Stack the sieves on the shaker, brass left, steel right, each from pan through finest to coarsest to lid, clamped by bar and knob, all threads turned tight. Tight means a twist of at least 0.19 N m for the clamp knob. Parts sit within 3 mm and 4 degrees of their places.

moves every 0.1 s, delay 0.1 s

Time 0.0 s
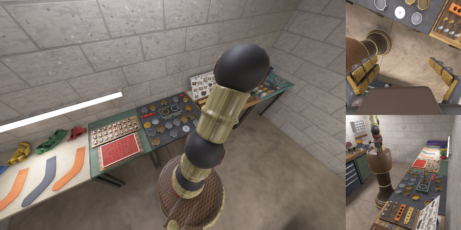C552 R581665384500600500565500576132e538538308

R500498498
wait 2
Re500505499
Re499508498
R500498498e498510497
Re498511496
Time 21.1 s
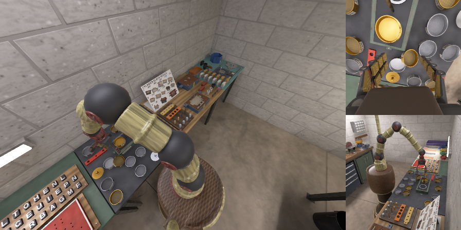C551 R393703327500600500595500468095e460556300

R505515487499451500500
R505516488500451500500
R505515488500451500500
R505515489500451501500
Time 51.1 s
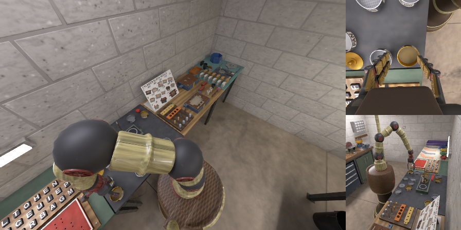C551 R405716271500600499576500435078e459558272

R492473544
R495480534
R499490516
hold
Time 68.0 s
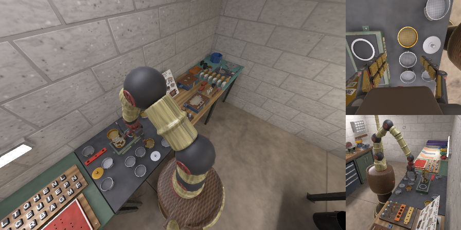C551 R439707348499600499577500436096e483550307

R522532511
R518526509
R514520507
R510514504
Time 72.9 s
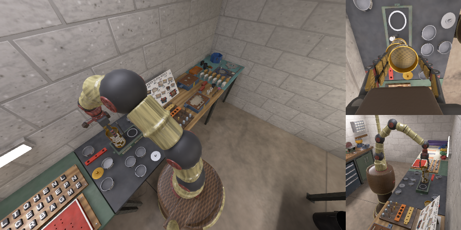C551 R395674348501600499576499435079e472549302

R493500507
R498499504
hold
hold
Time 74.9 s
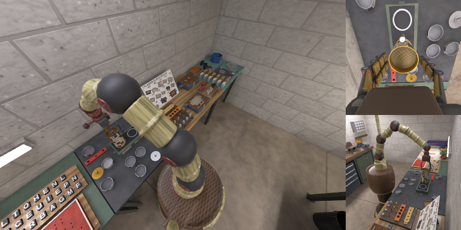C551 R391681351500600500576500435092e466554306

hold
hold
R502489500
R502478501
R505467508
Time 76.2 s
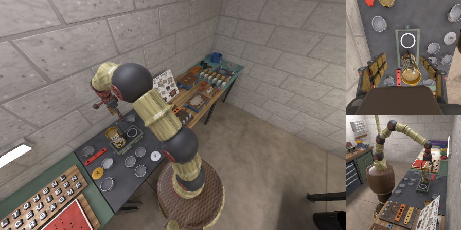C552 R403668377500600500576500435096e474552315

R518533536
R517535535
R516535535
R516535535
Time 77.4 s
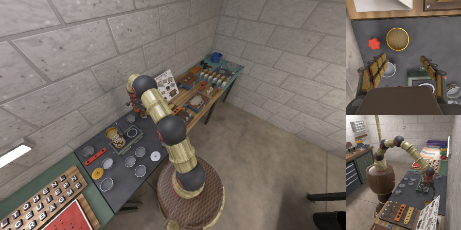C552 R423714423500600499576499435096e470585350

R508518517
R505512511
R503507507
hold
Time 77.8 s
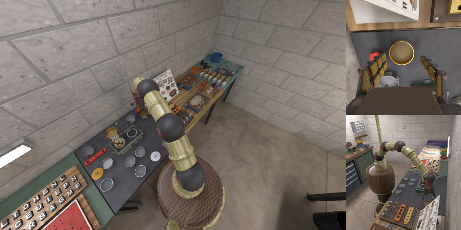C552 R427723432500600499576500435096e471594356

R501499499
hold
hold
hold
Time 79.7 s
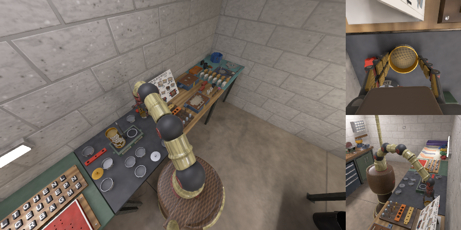C552 R427733433500600500576500435078e470601359

hold
hold
R500488499
R498476497
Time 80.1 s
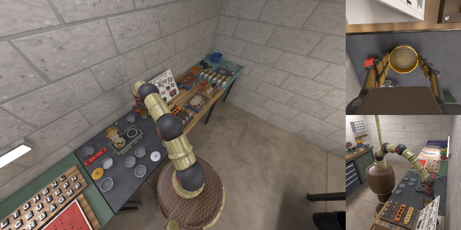C552 R427732433500600500576500435078e470601359

R492463489
R485458480
R478457474
R475460470
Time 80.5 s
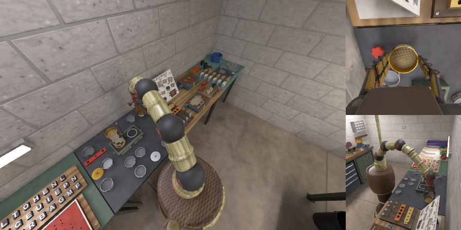C552 R423720429500600501576501435078e470591354

R474463468
R473463468
R472464466
R473465465
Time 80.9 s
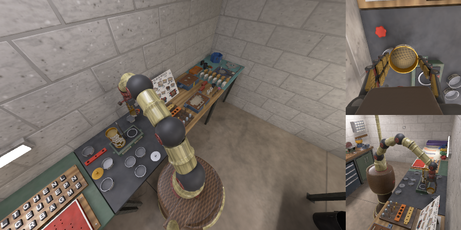C552 R411702415500600501576500435078e467579344

R473466465
R473467464
R473468464
R473468464
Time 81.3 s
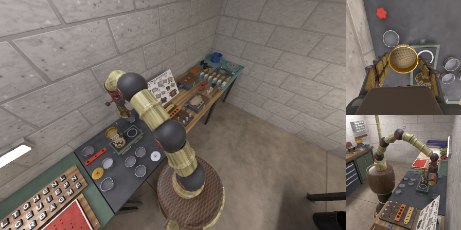C552 R400689402500600501576500435078e464570333

R473468464
R474467463
R476470461
R478473459
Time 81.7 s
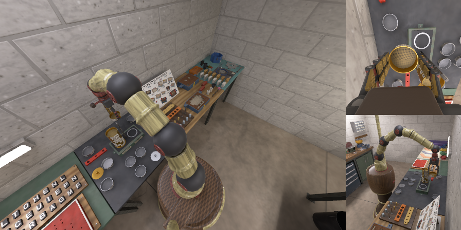C552 R387675384500600501576500435078e462564323

R486479454
R495483452
R508491454
R518497460
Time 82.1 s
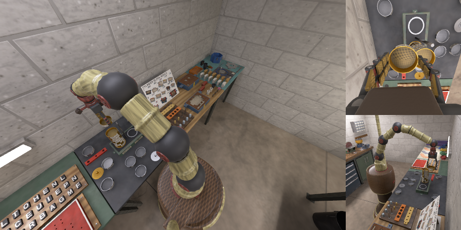C552 R381667364500600501576501435078e463557312

R522503470
R520504479
R516504487
R510502492
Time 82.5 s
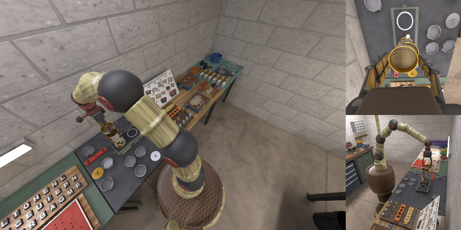C551 R389668352499600500576501435078e469551305

R506500496
hold
hold
hold
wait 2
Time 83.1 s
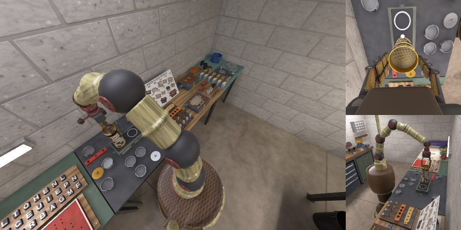C551 R391669351500600500576500435078e470550303

R503498501
R504498501
R503498501
hold
hold
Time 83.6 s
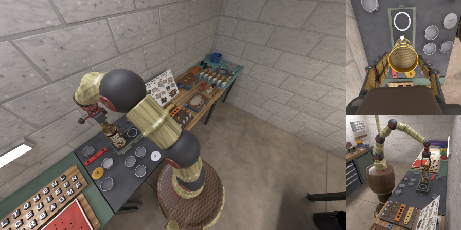C551 R391669351500600500576500435078e471549303

R501504500
R501509500
R501510500
R501506500
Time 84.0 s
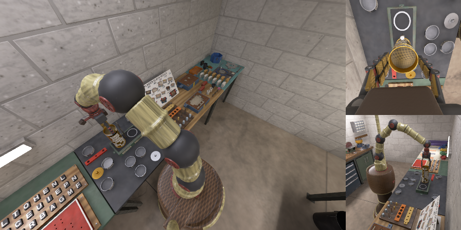C551 R391672351500600500576500435078e470550304

R502504500
R502503500500500500518
R502502500
hold
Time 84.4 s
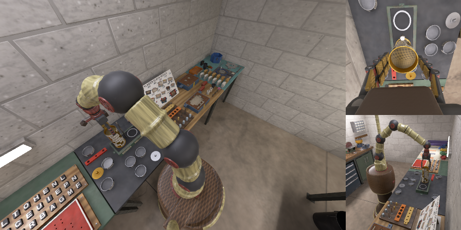C551 R391675351500600500576500435078e469551305

hold
hold
hold
hold
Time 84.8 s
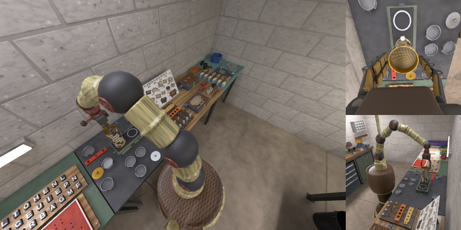C551 R391675351500600500576500435089e468552305

hold
hold
hold
R501489500
R500480499
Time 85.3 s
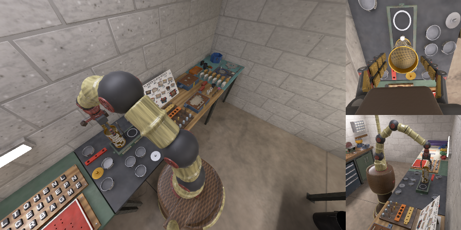C551 R391675351500600500576500435096e468552305

R494475490
R487478480500500500460
R479488470500500500460
R474501463500500500460
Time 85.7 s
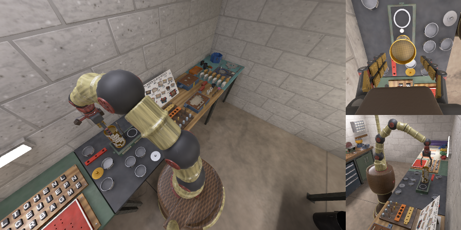C552 R387667347500600500576500435096e470549301

R475515461
R480526464500500500460
R486534468499500501460
R489538471499500501464
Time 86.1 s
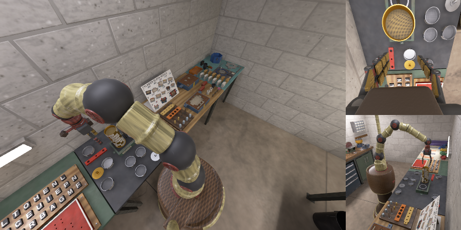C551 R377672331501600501576500435076e463552297

R491541473
R492542473
R492542473
R491541472
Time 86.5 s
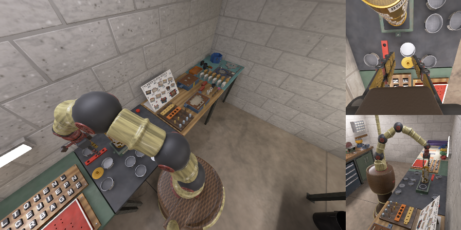C551 R372691319501600500576499435044e453560294

R491540472
R490539472
R490535473
R492531476
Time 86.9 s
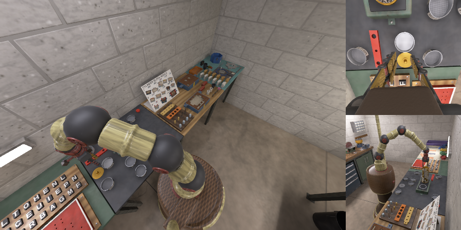C551 R368706308501600500576499435040e444569290

R493525481
R495520485
R497513489
R498507493
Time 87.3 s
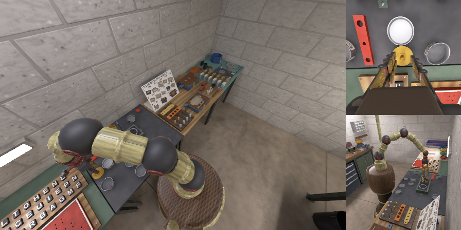C551 R363721298501600500576499435040e437577287

R500502497
hold
hold
R498507501
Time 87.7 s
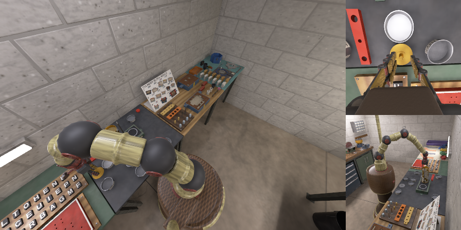C551 R362724296501600500576500435040e436579286

R495516502500500501460
R497520501
R499516501
R502508500
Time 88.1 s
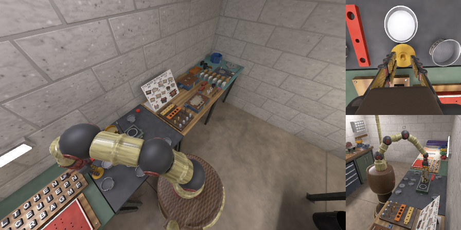C551 R361730296500600500576500435039e433584286

hold
hold
hold
hold
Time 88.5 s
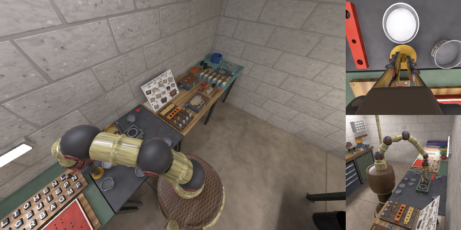C551 R361732296500600500576500435015e432585286

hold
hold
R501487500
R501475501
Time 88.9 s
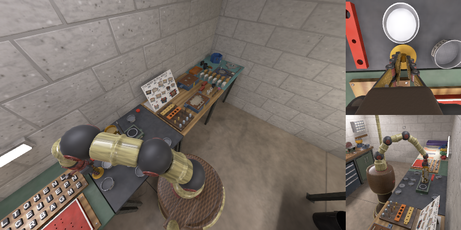C551 R361732296500600500576500435013e432585286

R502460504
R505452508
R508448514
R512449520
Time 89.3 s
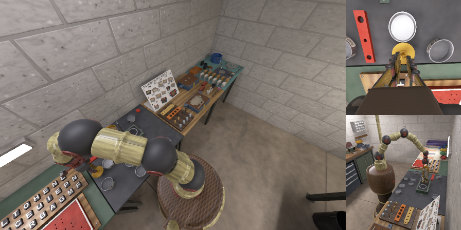C551 R361718298499600500576501435015e439576287

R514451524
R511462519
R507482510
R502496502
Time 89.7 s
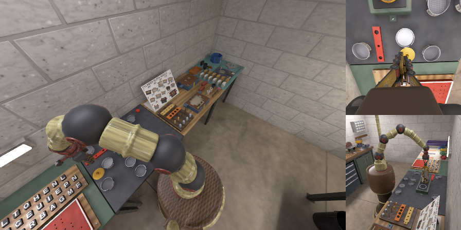C551 R365698306499600500576501435000e448564289

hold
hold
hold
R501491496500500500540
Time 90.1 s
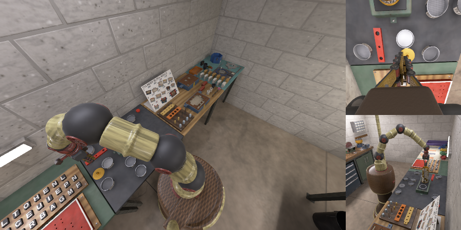C551 R366698307500600500576500435000e448564289

R498487490
R495493481
R493507475
R493525477
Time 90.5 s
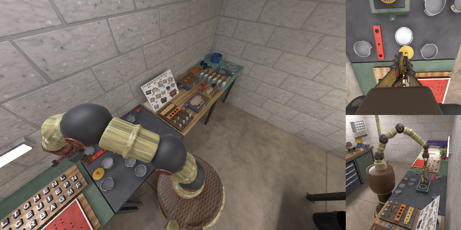C551 R364695302500600500576500435002e448563287

R495538483
R499543492
R501539498
R503532501
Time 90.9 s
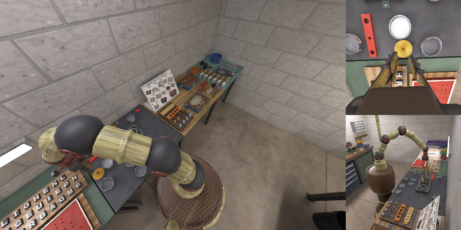C551 R362710295501600500576500435035e441571285

R503525502
R502517502
R502510501
R502504500
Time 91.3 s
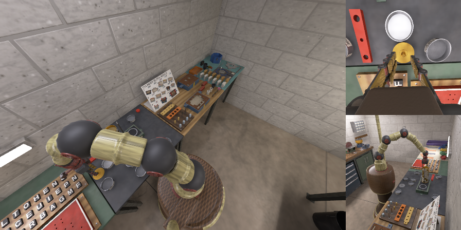C551 R362722296500600500576500435040e437578285

R502500500
hold
hold
R501508500
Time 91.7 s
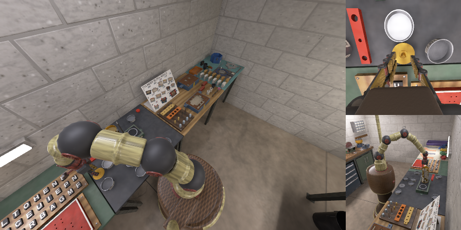C551 R362723296500600500576500435040e436579286

R501517499500500500460
R502520499
R501515500
R501507500
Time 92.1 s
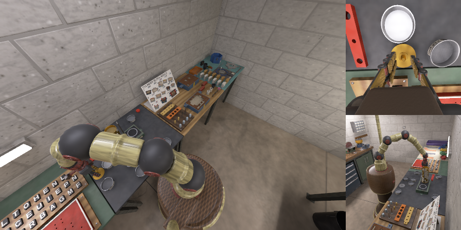C551 R362731295501600500576499435039e434583286

hold
hold
R502498500
hold
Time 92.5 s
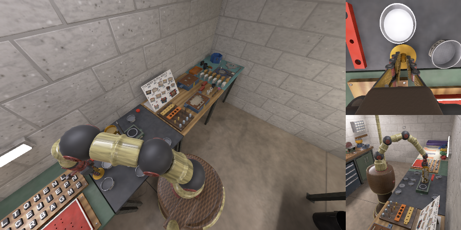C551 R362732295500600500576500435015e433585286

hold
R501488500
R501476501
R502460503
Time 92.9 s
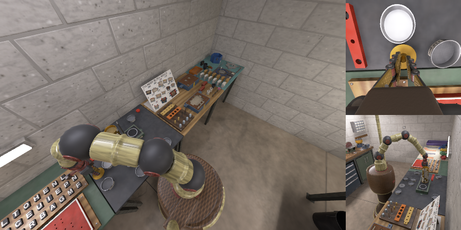C551 R362729295500600500576500435013e434584286

R505450507
R508446514
R511448520
R513451525
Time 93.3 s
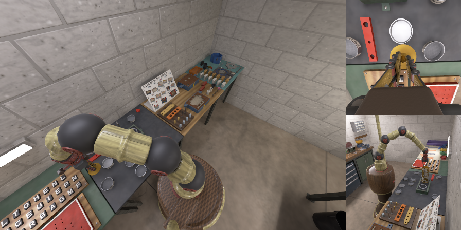C551 R364709300499600500576500435013e442572287

R514451526
R515452527
R515452527
R516452528
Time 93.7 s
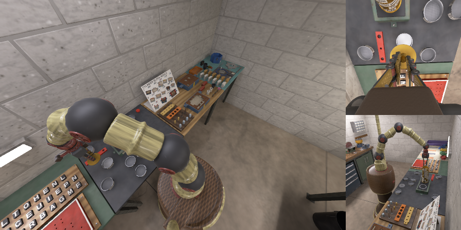C551 R369691309499600500576500435013e453560290

R516452529
R517453530
R518456531
R520463536
